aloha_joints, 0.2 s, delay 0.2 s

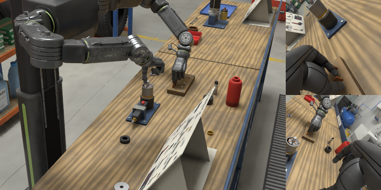R joints 101 43 -104 108 115 -37 -23, 472 -24 249, -2 17 -99, 22 96 16, 38, tips 12 4 105, 12 73 105, 5 37 62, -8 34 55, -18 33 50. L joints 81 77 -114 93 132 -49 -94, 404 364 43, 0 0 -100, -14 99 0, 6, tips 12 -26 105, 13 -52 106, 5 -36 62, -8 -34 56, -18 -32 50. Torso joints 790. Base. Camera 1070 -1224 920, -41 77 -49, 87 48 4
[1.406, 1.350, -1.994, 1.617, 2.301, -0.856, -1.633, 0.07, 0.012, -0.026, 0.105, 0.013, -0.052, 0.106, 0.005, -0.036, 0.062, -0.008, -0.034, 0.056, -0.018, -0.032, 0.050, 1.766, 0.746, -1.823, 1.890, 2.015, -0.652, -0.409, 0.47, 0.012, 0.004, 0.105, 0.012, 0.073, 0.105, 0.005, 0.037, 0.062, -0.008, 0.034, 0.055, -0.018, 0.033, 0.050, 0.790, 0.000, 0.000, 0.000]

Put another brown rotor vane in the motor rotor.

[1.406, 1.350, -1.994, 1.617, 2.300, -0.856, -1.631, 0.00, 0.012, -0.035, 0.105, 0.014, -0.043, 0.106, 0.005, -0.037, 0.062, -0.009, -0.033, 0.056, -0.017, -0.033, 0.050, 1.765, 0.745, -1.823, 1.889, 2.015, -0.652, -0.410, 0.47, 0.012, 0.005, 0.105, 0.013, 0.073, 0.105, 0.005, 0.036, 0.061, -0.008, 0.033, 0.054, -0.018, 0.033, 0.050, 0.790, 0.000, 0.000, 0.000]
